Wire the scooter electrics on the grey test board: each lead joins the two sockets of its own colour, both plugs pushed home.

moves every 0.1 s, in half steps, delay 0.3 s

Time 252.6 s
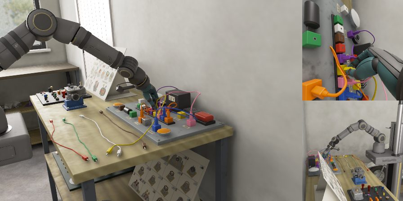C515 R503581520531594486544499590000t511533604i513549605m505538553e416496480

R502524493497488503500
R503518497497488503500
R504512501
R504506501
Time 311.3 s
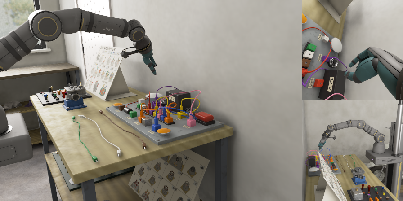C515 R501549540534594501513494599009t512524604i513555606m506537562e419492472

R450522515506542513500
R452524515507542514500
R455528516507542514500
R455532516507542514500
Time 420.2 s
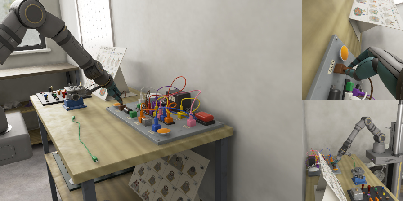C515 R464581552549587505499494600000t513531604i513547605m506538553e407486480

R506524494
R506522492
R504518494
R502514499
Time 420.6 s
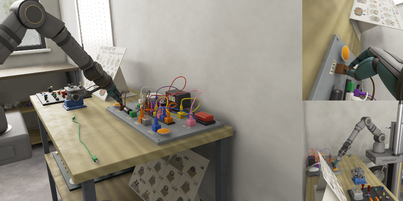C515 R464582552549587506499494600000t512532603i513548606m506538553e407487481

R503508503
R503502501
R503500501
hold
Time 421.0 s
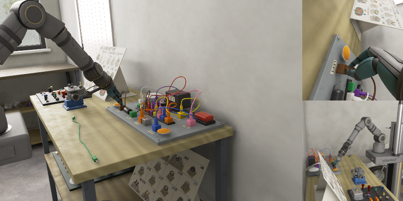C515 R464582552549587505500494600000t512532603i513548606m506538553e407487481

hold
Rt502521491i504477489
Rt500508497i501492497
Rt500499500i500501500
Rt500499500
Rt501499500i500502500
R502500499t501499500i500502500
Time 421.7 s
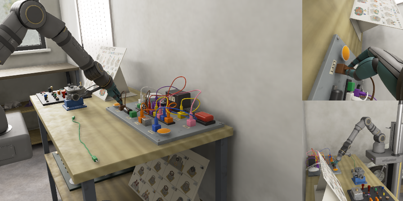C515 R464582552549587505500495600000t512531604i513549606m506538553e407487480

Rt500495500i499506500m500500501
Rt500492500i499507500m500500503
Ri499505499m500499504
Rt501496500m500499506
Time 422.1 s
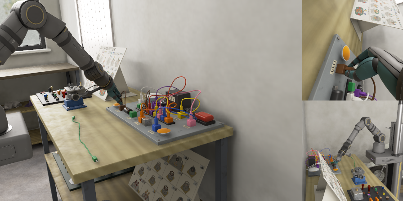C515 R464582552549587505499495600003t512528604i513551606m506538553e407487480

Rt500499500
Rm499501503
Rm499500502
Rm500500503
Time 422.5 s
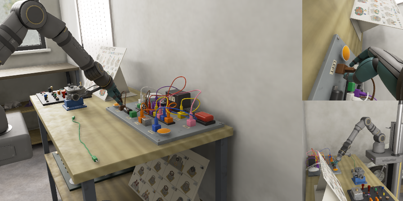C515 R464582552549587505499495600012t513521604i512557605m506537558e407487480

hold
R499494498m500500502
R495488498
R489476493497498499500
R483464487490498497500
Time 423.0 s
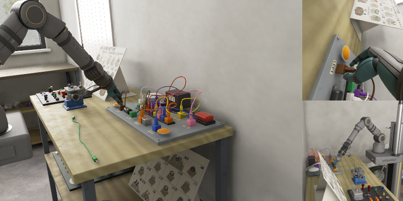C515 R464582552549587505499495600012t512521604i512557605m506537562e407487480

R480456479479496495500
R479456469468494492500
R482460460461492490500
R485464452458490489500
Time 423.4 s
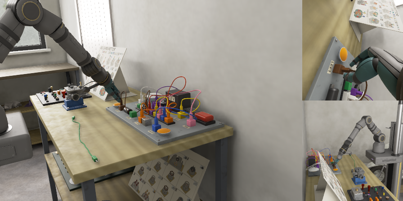C515 R461576550550586500498501600012t512521604i512557605m505536562e405482477

R487472450457488492500
R488478447458488494500
R489482444458486495500
R492484441457486498500
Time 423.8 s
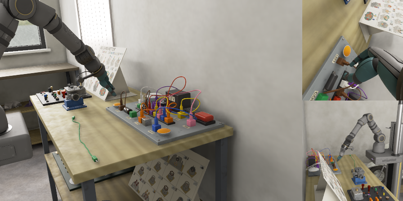C515 R458569541557580482493527596012t512521604i512557605m505537562e404478469

R493486439458486500500
R493490439458486502500
R492494439459484504500
R493494439457484504500
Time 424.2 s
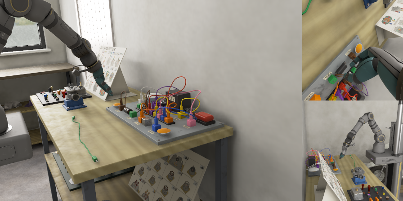C515 R456566530561571466485553584012t512521604i512557605m505537562e402476466

R494496441458484506500
R496498440459484510500
R495500438462484511500
R497500436462484513500
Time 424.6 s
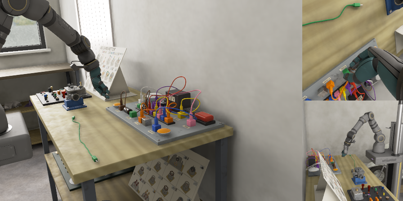C515 R455564518564562455476573564012t512521604i512557605m505537562e402476465

R495502438460484514500
R495502438461484516500
R495504438462482518500
R497504437464482519500
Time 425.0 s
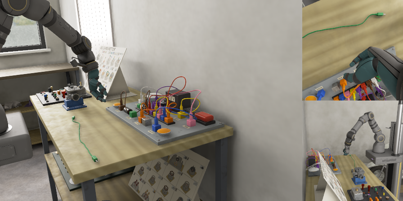C515 R454564506565554447464584541012t512521604i512557605m505537562e403476464

R497506437465484521500
R497508437466484523500
R496510440466484524500
R496510440467486526500
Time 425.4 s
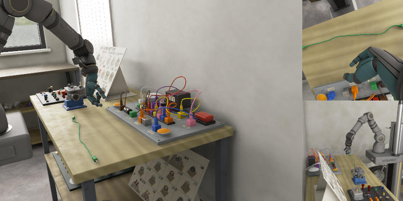C515 R453565494565549442450585515012t512521604i512557605m505537562e405477464

R498510439467486528500
R498512439470486529500
R498514439470488529500
R499516441471488531500
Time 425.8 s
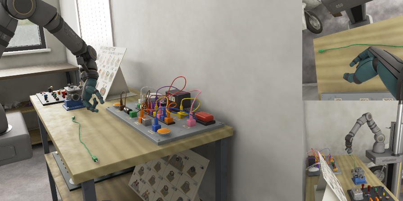C515 R453567483564546438436577492012t512521604i512557605m505537562e408479464

R499518441471488533500
R499518443473490533500
R499520443474490535500
R500524445475492536500e534534494
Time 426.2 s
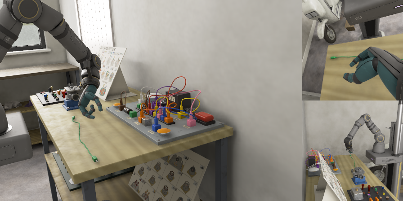C515 R452570472560547435424559472012t512521604i512557605m505537562e412482464

R499528448477492538500e536538494
R499530449477494538500
R500532451479494537500
R502536457481496536500
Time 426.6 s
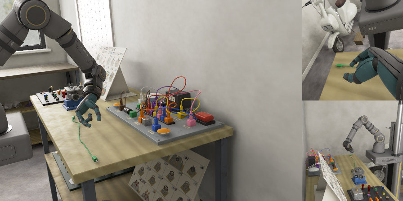C515 R452574461552548430415534460012t512521604i512557605m505537562e419488463

R503538465483498531500
R503536473488498525500
R502528482493498515500
R503518490
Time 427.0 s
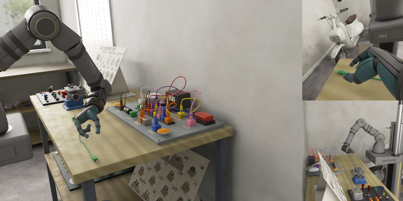C515 R452581453543550425411508455012t512521604i512557605m505537562e425497463

hold
hold
R500500500
hold
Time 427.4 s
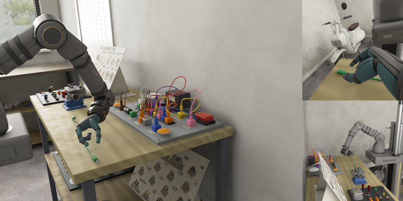C515 R452585450540550423411500454012t512521604i512557605m505537562e428501464

hold
R502504489
R505508477
R509516459498498501500
R510524450
R508530457500498500500
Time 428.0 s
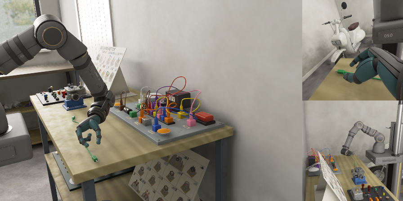C515 R452586448540550423411500454012t512521604i512557605m505537562e428501463

R507530472500498500500
R504522488
R502514495
hold
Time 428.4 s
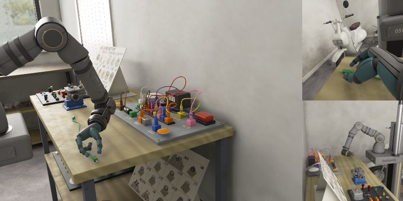C515 R454591441541550424412500453012t512521604i512557605m505537562e430503461

hold
Rt500506499i501495499m500500499
Rt500511498i501490498m500500497
Rt500513497i501488497
Rt500510497i501491497m500500497
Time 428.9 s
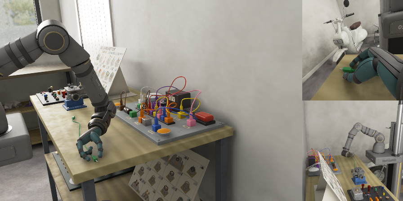C515 R454593440541550424412500452012t514522604i513557605m505537562e431505461

Ri501495499m500500497
Rt499504499i500497499
Rt499499501i500501501m500500497
hold
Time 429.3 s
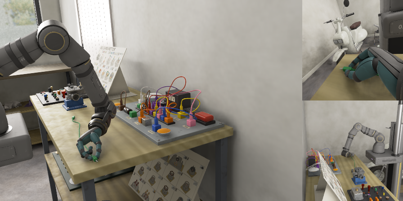C515 R454593440541550424412500452000t514530603i514549603m505537559e431505461

R500498500t499501500i500499500m500500497
R500492500t499503499i500496499
R501480502502502499500t499502499i500498499
R501466504503504497500t500502500i500498500m500501499
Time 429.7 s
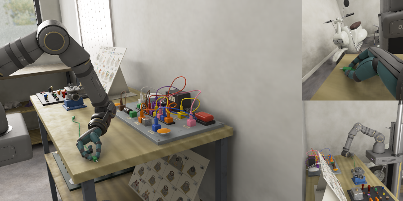C515 R454593440541550424412500452001t514529603i514550604m505537556e431505461

R503452508507510491500m500501500
R506444513514518485500
R508442516521526480500t501503499i501496499
R510442522522530479500m500500501
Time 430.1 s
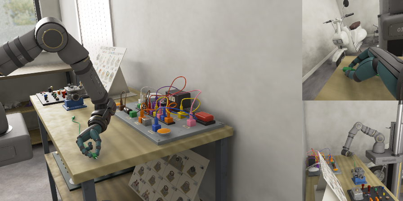C515 R454589441541550424411501454001t513529603i513550604m505537554e428500460

R512444528522532478500
R511446532522530478500
R512450536524530477500
R514452540524530477500
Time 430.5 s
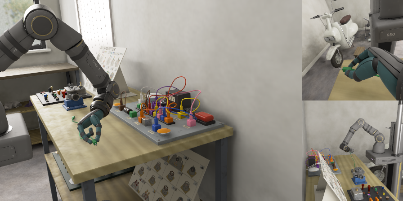C515 R456578444535556424406518470001t514530603i514550604m505537554e423491456

R516456541524532477500
R515460543522530478500
R516462547522530478500
R517464549524530477500
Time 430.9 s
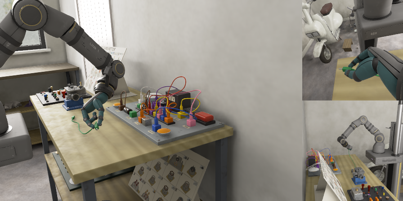C515 R458569452529562427407535493001t514530603i514549604m505537555e418485454

R518468551524530477500
R518472551524530477500
R516474552524530479500
R518476553524530477500
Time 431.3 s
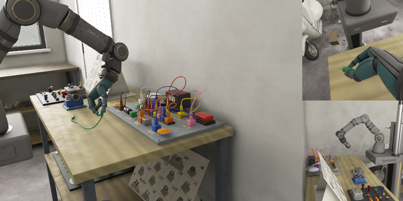C515 R460562461524569432414548518001t514530603i514549604m505537555e414482453

R517478554524530477500
R517482555524530477500
R517484555524530477500
R517488555524530479500
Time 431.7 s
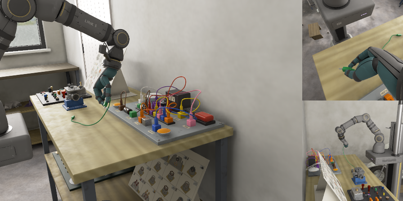C515 R463557471522576438428555541001t514530603i514549604m505537555e412480453

R518488557524530477500
R518492557524530477500t501504500i500496499
R518494557524530477500t501503500
R518496557524530477500t501504499i500495499
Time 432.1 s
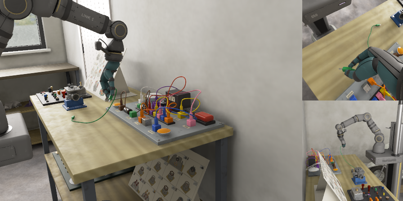C515 R466555482522581446446556563001t514530603i514549604m505537555e409478453

R518498557524530477500t500503499i500496499
R518502557524530477500t500505499i501495499
R518506557524530477500t500506498i501494498m500500499
R517508555524530477500t500508498i501492498
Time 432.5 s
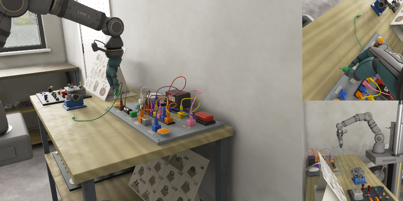C515 R470554494525585454469552580001t514530604i513549605m505537555e407477454

R517512555524530477500t501509497i501491497
R517514554524530477500t501510497i502490496m500500499
R515518554524530477500t501511496i502489495
R514522552524530477500
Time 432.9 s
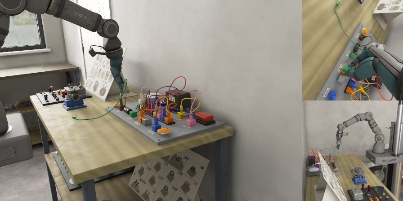C515 R473555505529588462493542591000t514530604i513549605m506537554e405476456

R513528550524530477500t501512496i502489496
R515536548524530477500
R513540542524530477500
R510546535522528478500
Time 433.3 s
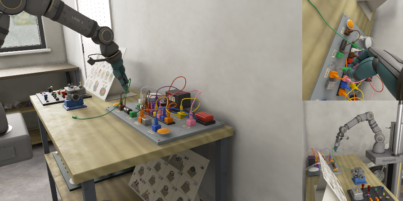C515 R476559515535588469517527595000t514531604i513548604m506537553e404476460

R505546528521524480500
R505546520516518484500
R504536511511512488500
R503526503t501509497i501490496
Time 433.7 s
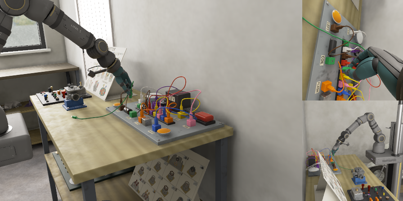C515 R478567523542587474538509592000t514531604i514549605m506537553e399478473

R503514501t501505499i500494498
Rt501503499i500495498
Rt501504499m500500501
Ri501495499
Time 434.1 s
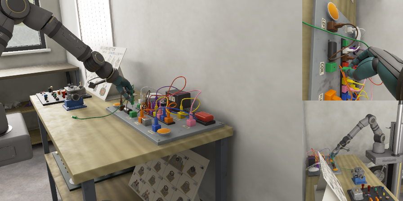C515 R479573526546586477544500590000t514531604i514549605m506537553e395482483

R501500497
hold
R497504499498502501500
R496508499496502501500
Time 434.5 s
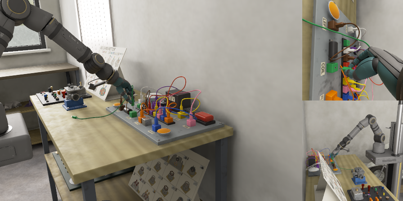C515 R479574526546586477544500590001t515530604i513549605m506537554e395482483

R494510500494500502500
R498512501494500502500
R500510500
R504508501
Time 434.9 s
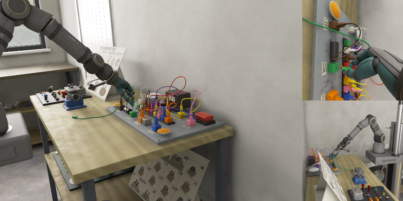C515 R478575526546585475545502589001t515529604i514549605m506537554e395483484

R504506501
R504506501
R502506499
R501508497
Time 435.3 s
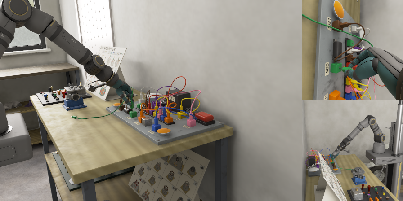C515 R478577526545585473545504589001t515529604i514549605m506537554e395484485

hold
Rt500506498i501494498m500500501
Rt500508498i501493498
Rt500509497i501491497m500500499
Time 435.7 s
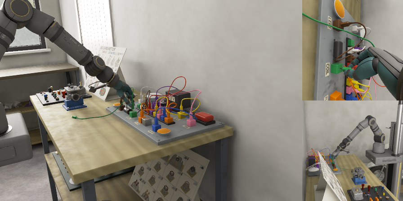C515 R478578526545585473545504589001t515530604i514549605m506537554e395484486

Rt501510497i501490496
Rt501513495i502487494
R501510497t503522490i504479489
R501516496t504528486i506474485
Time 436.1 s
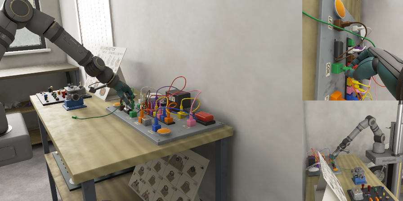C515 R478578526545585473545504589000t514530604i513549605m506537554e395484486

R501520496
R500520494
R501520496i506474485
R502522495498500501500
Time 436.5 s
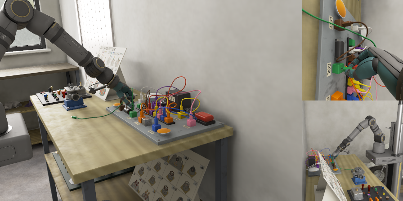C515 R478579526545585474545504589000t514531604i514548604m506537553e396485487

R501520496
R499522492e495512517
R499524492
R502524493
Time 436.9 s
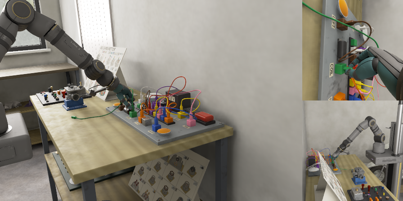C515 R478581526546585474545503589000t513531604i514548604m506537553e395486489

R501522491
R501522491t505527486i506474486
R502516495
R504510499
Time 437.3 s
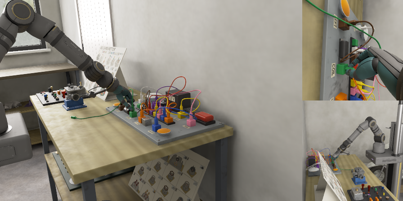C515 R478583526546585474545503589000t512532603i513548604m506537553e395487490

R504504501
R502498499
hold
R502500499
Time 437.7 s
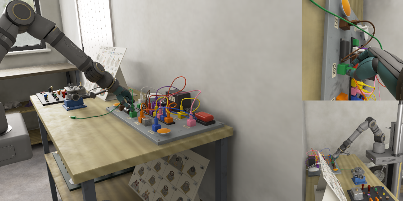C515 R478583526546585474545503589000t511532603i513548604m506537553e395488490

hold
hold
Rt502516494i503485494
Rt500502500i500498500
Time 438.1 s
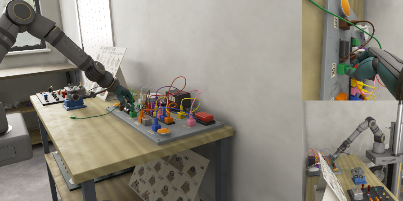C515 R478583526545585473545504589000t512532604i513548604m506537553e395487490

Rt500499500i500501500
Rt500499500i499501500
Rt500499499i499502499
Rt501498500i500502500
Rt501493500i500507500m500499502
Rt501492500m500500504
Rt500495500i499504500m500500503
